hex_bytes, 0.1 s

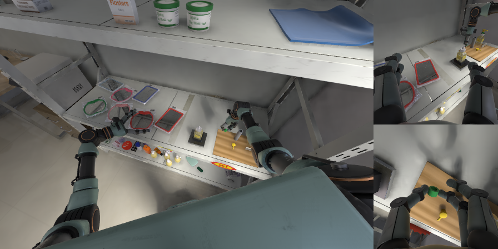R 286 760 512, -11 99 4, 96 10 27, 25, tips 0 -22 148, 12 29 147, -12 11 146. L -255 552 423, 74 25 62, 61 14 -78, 126, tips 0 75 145, 12 -74 147, -12 -74 147. Base. Camera 833, 0 81 59, 100 0 0

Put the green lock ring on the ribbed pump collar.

82676C79B8CA8BD710D2D800800800800800800800800800800800800800800800000800800800800800800800800800800800800
